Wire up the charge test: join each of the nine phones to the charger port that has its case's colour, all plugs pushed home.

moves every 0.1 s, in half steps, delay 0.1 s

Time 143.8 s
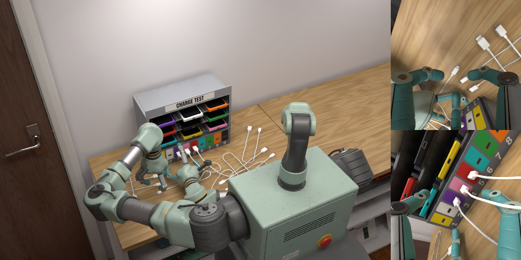C541 R475798550473514595506599487112t500437647i554531647m443533647e561793500 L453797519500600500400500492048t500532633i528484633m472485633e423745456

R538452417457486492500 L494506497500436502500
R542446429470472498500 L498502500500460500500
R549442440487456504500 L500500500500478500500
R553440451503446510500
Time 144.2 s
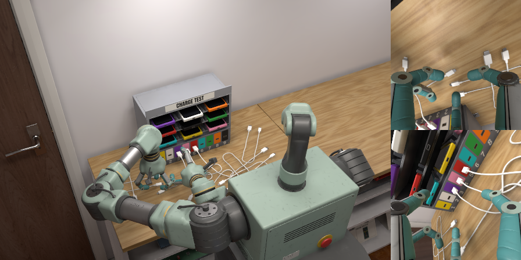C541 R480792537468538587512593464111t500437647i554531647m445532647e563798491 L452799519500600500411500454048t500532633i528484633m472485633e423743456

R557438456514440516500
R557436458521440521500
R557436458529442524500
R554440459533446527500
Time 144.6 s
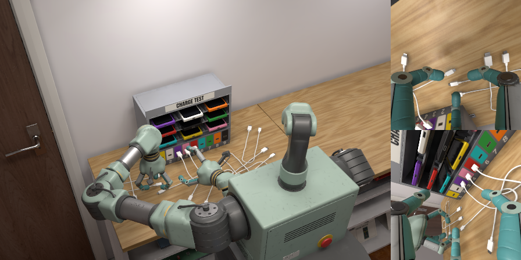C541 R489781528438529573514596474111t500437647i554531647m445532647e586798505 L452799519500600500413500451048t500532633i528484633m472485633e423743456

R552444461534450527500
R543452466531456525500
R534462473523466520500e587448557
R523474481516478512500
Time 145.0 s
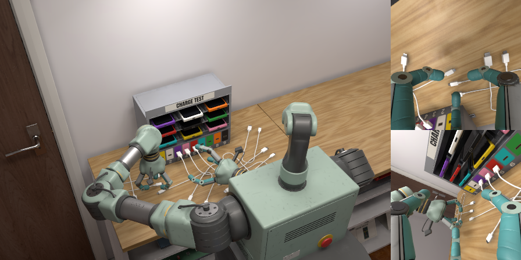C541 R495773523420510559506600492111t500437647i554531647m445532647e602792515 L452799519500600500413500451048t500532633i528484633m472485633e422743455

hold
hold
hold
hold
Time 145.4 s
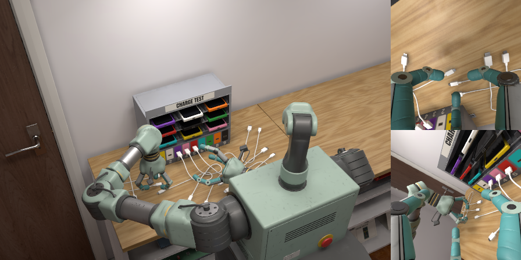C541 R497770520414501551501600500111t500437647i555531647m445532647e608788520 L452799519500600500413500451048t500532633i528484633m472485633e422743455

L504500499i499500500m501500500
L510520503500502500500t500496500i496502500m504502500
L515544506
L517558508502504500500i496503500m504502500
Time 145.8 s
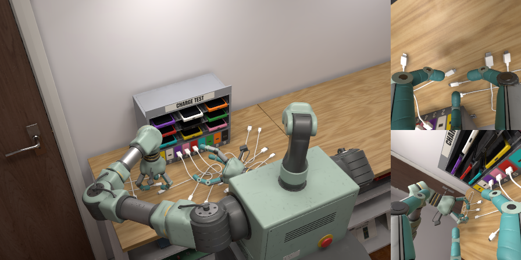C541 R497770520414501551501600500111t500437647i555531647m445532647e608788520 L452802520500600500413500451042t500529633i525485633m475486633e423745456

L515560508t500494500i496503500m504502500
L509548505t500494500i496503500m504502500
L506536501i496502500m504502500e516534504
L504524499t500497500i495502500m504502500
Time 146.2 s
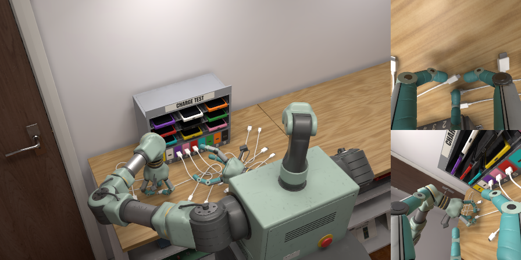C541 R497770520414501551501600500111t500437647i555531647m445532647e608788520 L454810521500600500412500452033t500523633i521488633m479488633e425750457

L502514498t500497500i495502500m504502500
Li496502500m504502500
Lt500496500i496503500m503502501
Lt500496500i496503500m503502501
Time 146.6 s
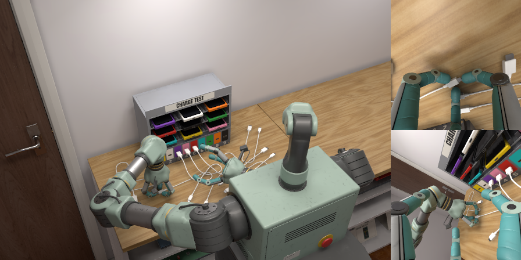C541 R497770520414501551501600500111t500437647i555531647m445532647e608788520 L454812521500600501412500453023t500520633i516490633m484490632e426753456

L500502498t500496500i496503500m503502501
Lt500496500i495503500m503502501
Lt500500499i498501500m503502501
Lt500499498i497501498m501501499
Lt500496497i494503495m505503496
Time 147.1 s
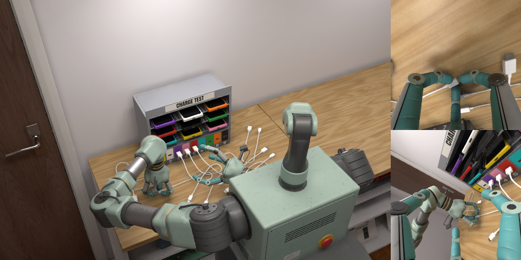C541 R497770520414501551501600500111t500437647i555531647m445532647e608788520 L454812521500600501412501453015t500517633i513493634m487492633e426753456

Lt500494496i491505493m508504494
hold
hold
L501492496t500496498i488504493m509504494
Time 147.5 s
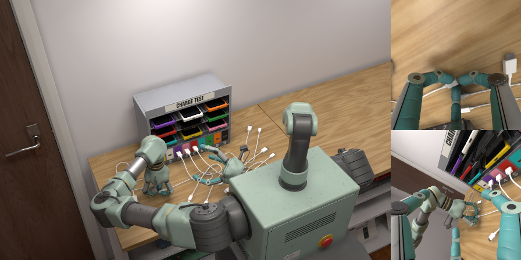C541 R497770520414501551501600500111t500437647i555531647m445532647e608788520 L454812521500600501412501453013t500514631i514495632m487493632e426753456

L501482496t500495497i486504491m511505492
L501460494m512505492
L503442490498496500500
L510438473498484500500m513503492
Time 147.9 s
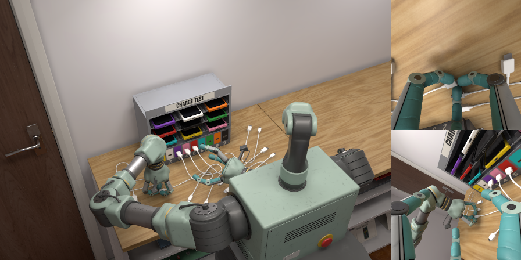C541 R497770520414501551501600500111t500437647i555531647m445532647e608788520 L454810521500600501412500452011t500512630i513495632m486495631e426751456

L517448452498470500500t500500501i490501494m510500495
L527470423500454500500
L532490404500442500500i489501494m511500495
L532512402500442500500i489501493m511500494
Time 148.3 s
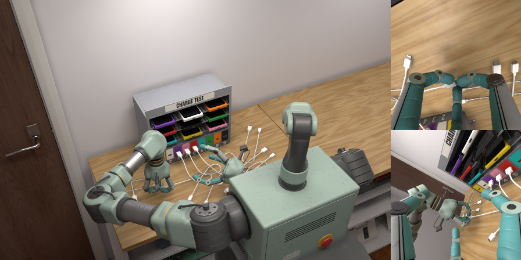C541 R497770520414501551501600500111t500437647i555531647m445532647e608788520 L456802515500600500419500442011t500511630i513495632m486495631e422745454

L528526415500450500500t500499499i488501492m512500493
L520540442498464500500t500497497i489504492m511503493
L513544465t500500499i492502495m507501496
L506540485t500501501i494501496m506501497e506534489
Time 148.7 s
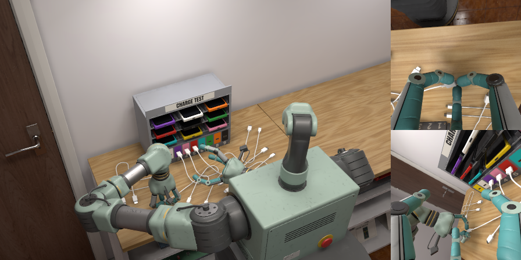C541 R497770520414501551501600500111t500437647i555531647m445532647e608788520 L461807501500600500440500420010t500511629i513495632m486495632e418746445

L505530493t500501500i492502495m507501496
Lt500501500i494501496m506500497
L502506498t500501500
hold
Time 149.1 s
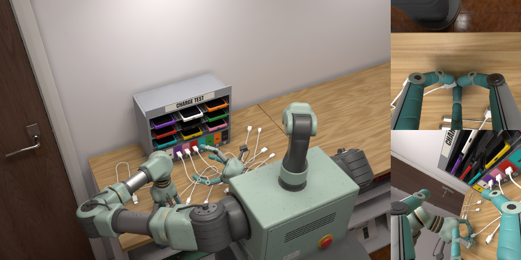C541 R497770520414501551501600500111t500437647i555531647m445532647e608788520 L461812500500600500442500419011t500512630i513496632m486495632e419749444

Lt500499500i493501496m507501496
Lt500498499i491502495m508502495
Lt500497498i490503493m510502494
L502498498t500499499i492502495m508502495
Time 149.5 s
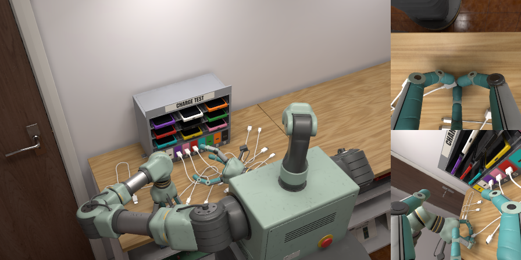C541 R497770520414501551501600500111t500437647i555531647m445532647e608788520 L461812500500600500442500419011t500512630i513496632m486495632e419749444

Rt500502500i499500500m501499500
Rt500510500i491495500m509495500 Lt500499500i496501498m504501498
Rt500512500i490495500m510494500 L502496498t500501500i501500500m499500500
Ri490494500m510494500 Lt500502500i502499500m498499500
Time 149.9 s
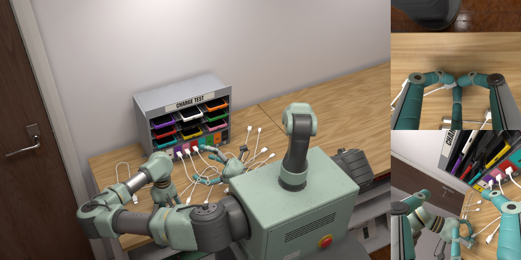C541 R497770520414501551501600500106t500440647i553530647m447531647e608788520 L461812500500600500442500419011t500512630i513496632m486495632e419749444

Rt500505500i490494500m510494500 Lt500504500i503498500m497498500
Rt500503500i490494500m510494500 Lt500506500i505496500m495497500
Rt500504500i490494500m510494500 Lt500514502i512492501m489492501
Rt500506500i489494500m511494500 Lt500516504i513491501m489491501
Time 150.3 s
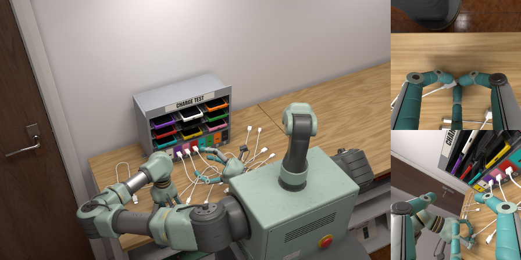C541 R497770520414501551501600500080t500450647i540523647m459523647e608788520 L461812500500600500441500419017t500516630i515494632m483494632e419749444

Rt500512500i489494500m511494500 Li510492501
Rt500512500i495497500m509495500 Lt500506501i505495500m496495500
Rt500512500i495497500m505497500 Lm498498500
Rt500503499i496498499m504498499 Lt500501499
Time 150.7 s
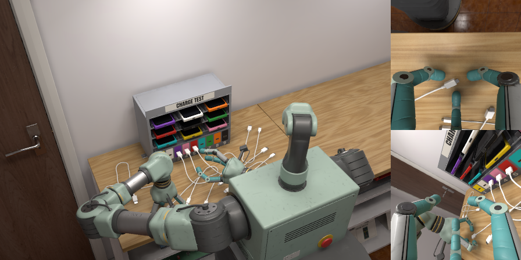C541 R497770520414501551501600500055t500460647i529517647m471517647e608788520 L461812500500600500441500419046t500531634i527485633m473485633e419749444

Rt500513496i481489493m517490493
Rt500504500i499499500m501500500
Rt500512497i489493495m512493495
Rt500498502i508505503m492505503
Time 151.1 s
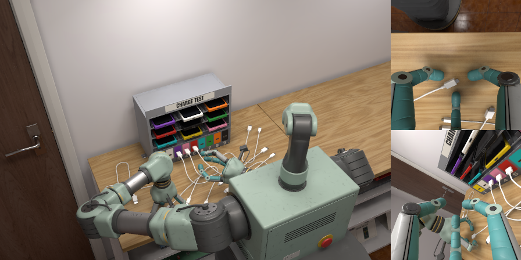C541 R497770520414501551501600500031t500472645i518510644m482510643e608788520 L461812500500600500442500419048t500532633i528484633m472484633e419749444

hold
hold
hold
L502496498
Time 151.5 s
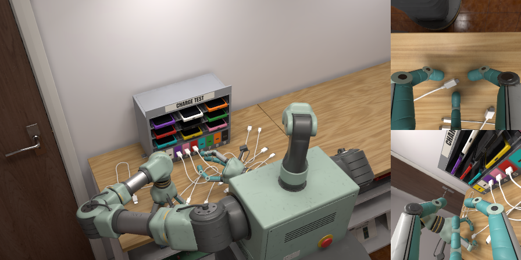C541 R497770520414501551501600500042t500471647i524514646m475514646e608788520 L461812500500600500442500419048t500532633i528484633m472484633e419749444

L502494498
L502482498
L500468500
R498500500500506500500 L499444506
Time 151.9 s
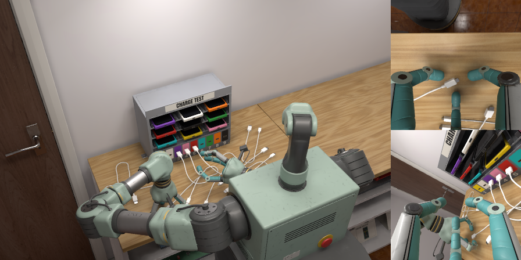C541 R497770520414501551501600500044t500470647i526515646m474515646e608788520 L461811500500600500442500419048t500532633i528484633m472484633e419749444

R494504501500512498500 L500424512
R481512503503526496500 L496414530500510500500
R471522506503542494500 L493420548502524500500
R461528506503554494500 L490440559504548501500
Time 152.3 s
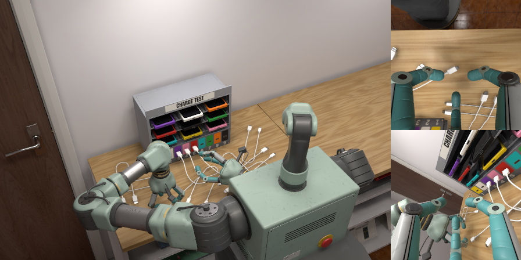C541 R496771521418502558502600500044t500470647i526515646m474515646e605790517 L461800502500600500440500420048t500532633i528484633m472484633e418742446

R456532508503560492500 L489462565506570501500
R463528505503554492500 L489480565508590501500e523524536
R471520502501544494500 L489490565508602501500e526536532
R484512502501528496500 L489494563510606503500e528544530
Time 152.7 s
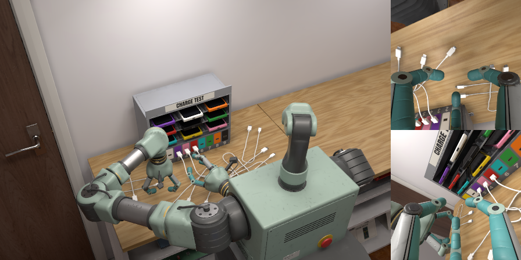C541 R489776523439503579506600501044t500470647i526515646m474515646e587801502 L458794513500600503415502448048t500532633i528484633m472484633e420740452

L491496563509608505500e528540530
L491498563509610505500
L491498563511610508500
L489498561511610508500
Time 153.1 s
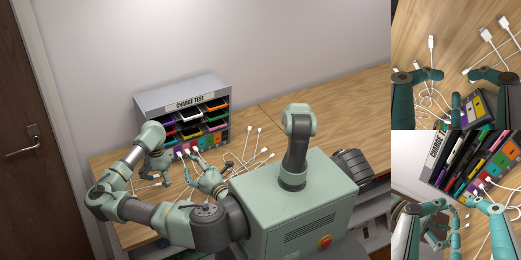C541 R488778524447504584508600500044t500470647i526515646m474515646e580803495 L457794523502600507400501504048t500532633i528484633m472484633e424746457

L489498561511608510500
L489506565511596510500
L488516569509582509500
L489524565507558507500e549538541
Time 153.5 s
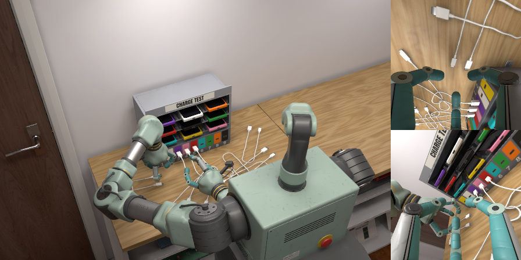C541 R488778524447504584508600500044t500470647i526515646m474515646e580803495 L454794534503599511418496557048t500532633i528484633m472484633e429751462

L492526553503534505500
L495518536502516502500
L499510518
hold
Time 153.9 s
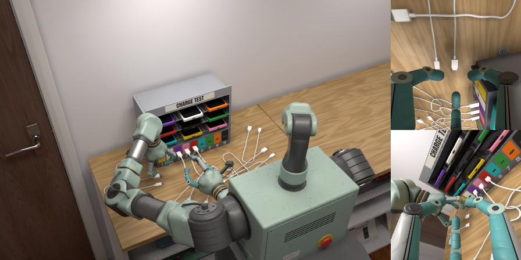C541 R488778524446504584508600500044t500470647i526515646m474515646e580803495 L453799542503599512431493572048t500532633i528484633m472484633e436755468

hold
hold
L504520499502500500500t500499500i499501500m502501500
L506542499t500495500i496502500m504502500
L506560499m504502500
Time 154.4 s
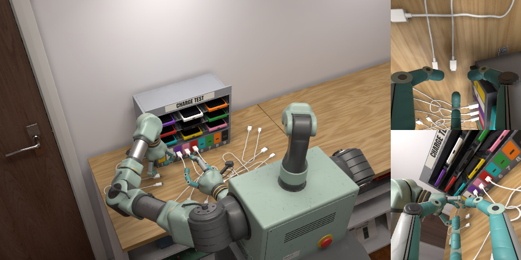C541 R488778524446504584508600500044t500470647i526515646m474515646e580803495 L453800543503599513431493572047t500532633i527484633m473485633e437757468

L506560499502500502500t500497500i496502500m504502500
L504548499t500494500i496502500m504502500
L504536499i496503500m504502500
L502522498i496503500m504502500
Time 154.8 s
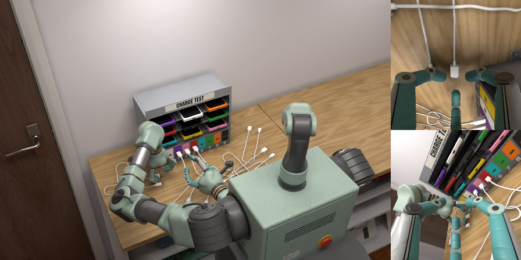C541 R488778524446504584508600500044t500470647i526515646m474515646e580803495 L453809543503599514431492572038t500527633i523487633m477487633e438762467

L502514498t500497500i496503500m504502500
Lt500497500i496502500m504502500
Lt500497500i496502500m504502500
Lt500497500m504503500
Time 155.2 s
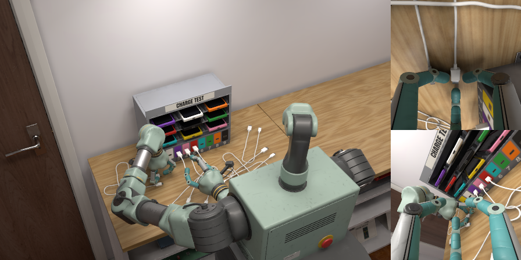C541 R488777523446504584508600500044t500470647i526515646m474515646e580803495 L453811543502599514431492572027t500521633i519490632m482489633e439763466

Lt500496500i497501501m504503500
Lt500496500i497501501m504503500
Lt500501500i501498502m504502500
Li502498501m505502500
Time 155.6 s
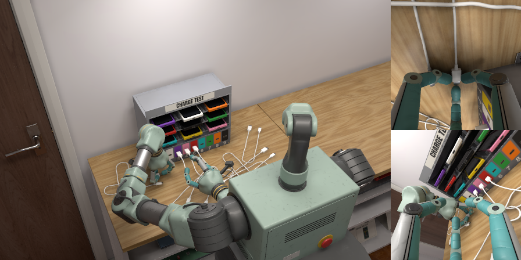C541 R488778524446504584508600500044t500470647i526515646m474515646e580803495 L453811543502599513431492572018t500519634i515492632m487493633e439763467

L505506495m505502500
Lt500496498i498499499m502501498
R502498498 Lt500494497i496500499m502502497
hold
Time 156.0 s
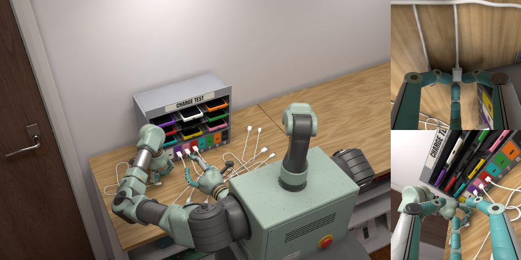C541 R488778524446504584508600500044t500470647i526515646m474515646e580803495 L453811543502599513431492572016t500520633i515493631m490494633e439763467

Lt500494497i496501499m502502498
Lt500494497i496502499m503501499
L507498495t500493496i495503498m503501498
L507486495m503501498
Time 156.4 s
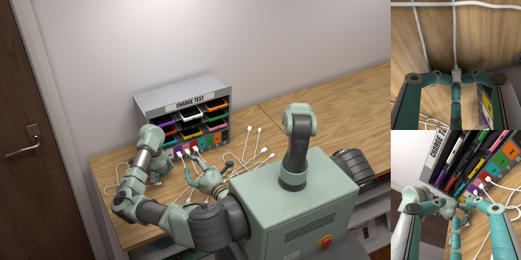C541 R488778524446504584508600500044t500470647i526515646m474515646e580803495 L453811543502599513431492572013t500519633i514492631m493496630e439763467

L507466495500494500500t500492496i494505497m503502498
L507442497500488500500t500492496i494507495m503502498
L513430494498470498500t500495498i496507497m500500501
L522434491497446495500t500497498i499506498m497498503
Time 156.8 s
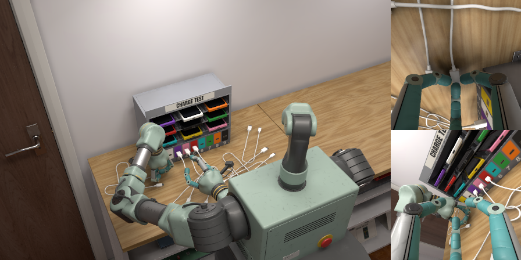C541 R488778524446504584508600500044t500470647i526515646m474515646e580803495 L454808543502599513430492571010t500517633i512489632m496497628e438761467

L530446488493422495500i499507498
L536458485491406495500t500496498
L538464485491396495500i497507497m499500500e501460522
L541468484493390495500t500495497i496507496m501501499
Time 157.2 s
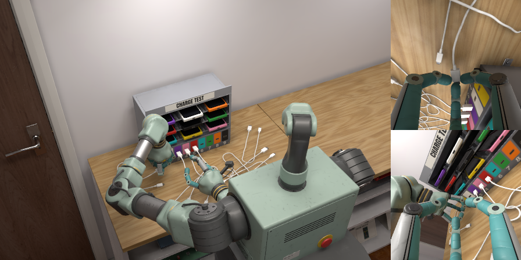C541 R488778523446504584508600500044t500470647i526515646m474515646e580803495 L457799541500599511410495543012t500518633i513491633m493496630e436754469

L543470484492388497500t500494497i495507495m502502498
L541470482494388499500t500493496i494508494m503502498
R499504496 L541470482494388499500i493509494m503502498
R493514495 L541470482496386499500i493509493
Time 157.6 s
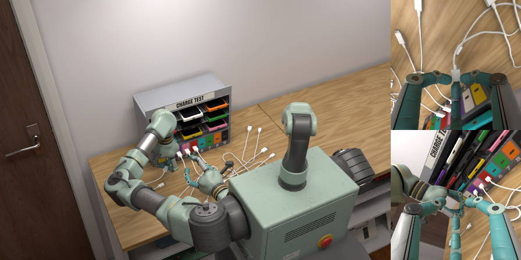C541 R488778524446504584508600500044t500470647i526515646m474515646e580802495 L463795539497600506401498485011t500518634i514491633m494497629e436747472

R481530489e488498502 L541470484496388501500
R472546484e482496499 L539470483496392501500
R468550483e477494503 L532474486496408501500
R472544486e479494503 L526480490498430502500
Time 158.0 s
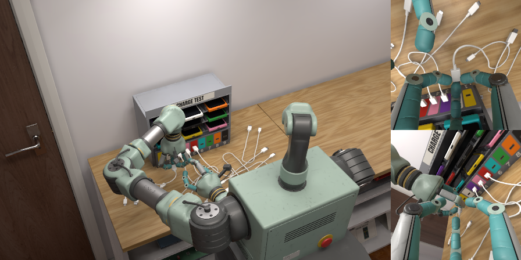C541 R486782522447504584508600500044t500470647i526515646m474515646e579802495 L469791536494600501427497432009t500518634i513491632m496498628e436737476

R479530489e484494502 L519486493498454502500
R489516492 Li495508495m499499500
Lt500495497i498506497m497498502
Lt500496497i499505498m496497503
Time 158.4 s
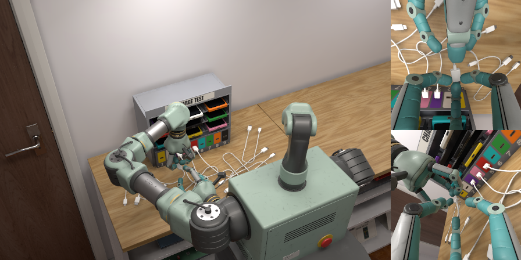C541 R481788521447504584508600500044t500470647i526515646m474515646e577802494 L472788535494600498452495412009t500518634i513491632m496498628e437732478

hold
hold
Lm499500500
Li497505497
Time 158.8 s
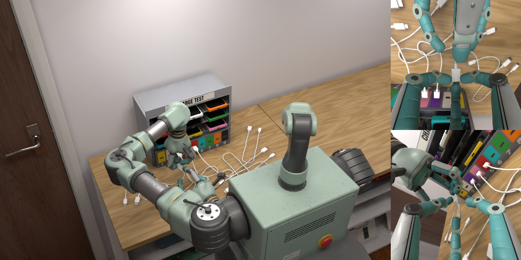C541 R481788520446504584508600500044t500470647i526515646m474515646e576802494 L472788535494600498454495412013t500518634i514491632m493496630e437731478

Lt500496497
Li496506497
Li497505497
Lt500496498
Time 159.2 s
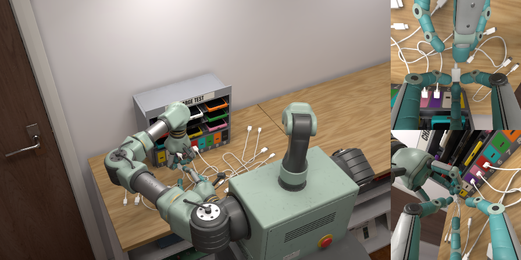C541 R481788520446504584508600500044t500470647i526515646m474515646e576802494 L472788535494600498453495412013t500518633i515491632m493496630e437731478

hold
hold
hold
hold
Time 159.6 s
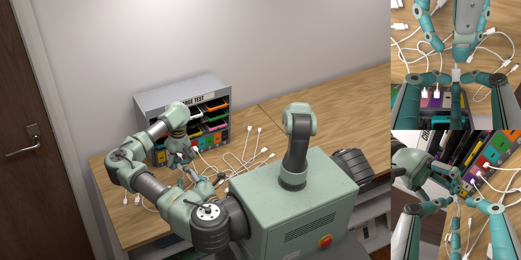C541 R481788520446504584508600500044t500470647i526515646m474515646e577802494 L472788535494600498453495412013t500518634i515491632m493496630e437731478

hold
hold
hold
R494506515509500507500t500504500i497498500m502498500
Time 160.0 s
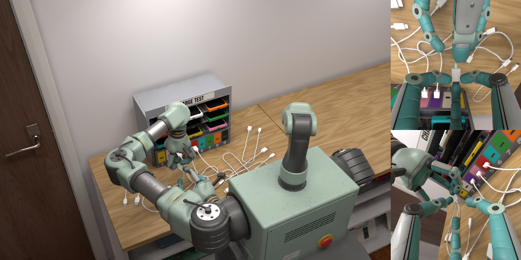C541 R481788520446504584508600500044t500470647i526515646m474515646e577802494 L472788535494600498453495412013t500518634i515491632m493496630e437731478

R484514530516500514500t500505500i496498500m504498500
R476518543520500517500t500505500i496498500m504498500
R473514545518500517500t500505500i496497500m504498500 Li496506496m500499500
R478506539t500505500i496497500m504498500 Li495506496m501500500
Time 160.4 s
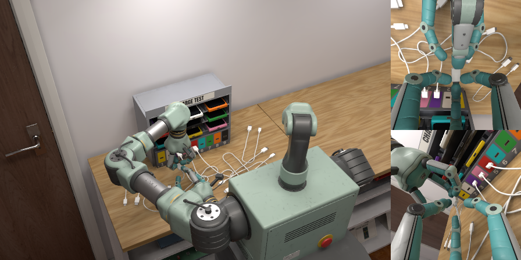C541 R479790525447494584501600508036t500475647i522513647m477513646e576801497 L472788535494600498453495412013t500518634i515491632m493496630e437731478

R484500528t500505500i496497500m504498500 Lt500495497i494507495m502500499
R489496519504500503500t500505500i496498500m504498500
R494496511t500505500i496498500m504498500 Lt500496498i496505497m499500501
R497496508t500505500i496498500m504498500
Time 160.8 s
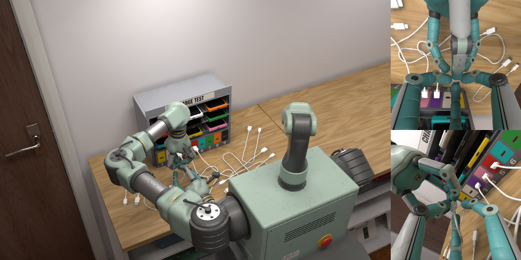C541 R476791530447489584497599512025t500481647i518510647m482511646e574799499 L472788535494600498453495412012t500518634i514491632m494496629e437731478

Rt500505500i496498500m504498500
Rt500500499i496498500m504497500 Lm500499500
Rt500499500i496498500m504497500
Ri495497500m504497500 Lt500496497i497505497
